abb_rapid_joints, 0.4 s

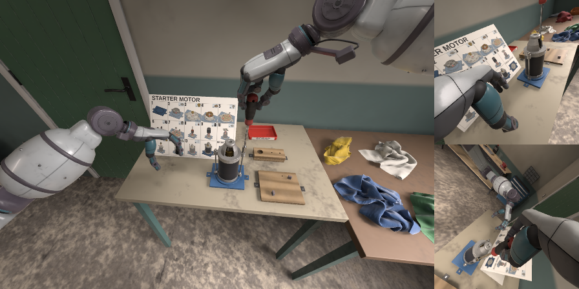R joints 133 50 -96 110 121 -55 -43, 641 -57 372, 18 8 -98, -10 99 6, 11, tips 22 37 152, 23 82 155, 9 55 79. L joints 49 56 -22 116 80 -70 5, 618 244 127, -18 -25 -95, -81 58 0, 84, tips 22 -6 153, 33 -110 155, 9 -110 154. Torso joints 466. Base. Camera 205 8 610, 73 7 -68, 9 -100 0
T_ROB_R: MoveAbsJ [132.5,49.7,-95.6,110.3,121.4,-55.3,-43.5], vmax, fine, tool0;
T_ROB_R: g_MoveTo 11.1;
T_ROB_R: Set_thumb [22.0,37.2,152.3];
T_ROB_R: Set_index [23.3,82.1,154.6];
T_ROB_R: Set_middle [8.9,55.3,78.5];
T_ROB_L: MoveAbsJ [49.1,56.3,-22.3,115.6,79.7,-70.2,5.3], vmax, fine, tool0;
T_ROB_L: g_MoveTo 84.0;
T_ROB_L: Set_thumb [21.6,-5.9,153.3];
T_ROB_L: Set_index [33.5,-110.2,154.7];
T_ROB_L: Set_middle [8.8,-110.4,154.3];
Set_torso [465.9];
Set_base [0.0,0.0,0.0];

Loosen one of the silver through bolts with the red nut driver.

T_ROB_R: MoveAbsJ [126.1,43.7,-89.3,99.0,135.5,-75.3,-76.6], vmax, fine, tool0;
T_ROB_R: g_MoveTo 0.3;
T_ROB_R: Set_thumb [27.3,77.6,135.0];
T_ROB_R: Set_index [31.1,40.6,136.3];
T_ROB_R: Set_middle [8.8,55.3,79.0];
T_ROB_L: MoveAbsJ [49.0,56.4,-22.2,115.7,79.7,-70.2,5.4], vmax, fine, tool0;
T_ROB_L: g_MoveTo 84.5;
T_ROB_L: Set_thumb [21.7,-5.5,153.3];
T_ROB_L: Set_index [33.7,-110.0,154.6];
T_ROB_L: Set_middle [8.8,-110.7,154.4];
Set_base [0.1,0.2,0.0];
